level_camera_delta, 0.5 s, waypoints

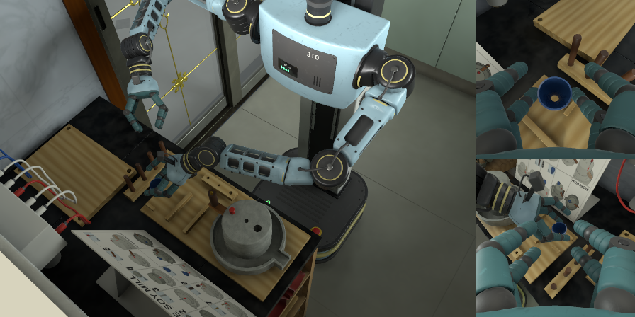R -320 956 774, 11 53 -84, -99 0 -13, 41, tips 19 -28 131, 19 29 132, -19 28 131, -19 -28 131. L -322 1083 666, -82 58 -3, -4 0 100, 64, tips 19 40 131, 19 -40 131, -19 -28 133, -19 26 134. Base. Camera 1996, -6 83 56, 100 8 0

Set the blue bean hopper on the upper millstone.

R500500500500500500501t500500500i500500500m500500500r500500500 L578408456500501500501t500500500i500499500m500513497r500488498
